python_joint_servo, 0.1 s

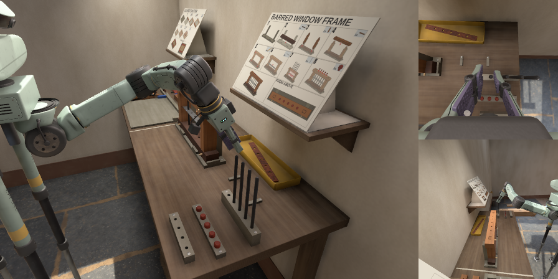R joints -11 111 76 90 -81 -99 -79, 753 -309 262, 50 1 -87, 1 -100 -1, 22. Torso joints 609. Base. Camera 444 -871 622, 33 81 -48, 93 -38 0
arm.servo_j([-0.192, 1.929, 1.327, 1.567, -1.412, -1.729, -1.371])
arm.gripper.move(0.022)
torso.move(0.609)
base.move(0.000, 0.000, 0.000)

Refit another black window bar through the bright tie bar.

arm.servo_j([-0.178, 1.920, 1.334, 1.562, -1.400, -1.720, -1.377])
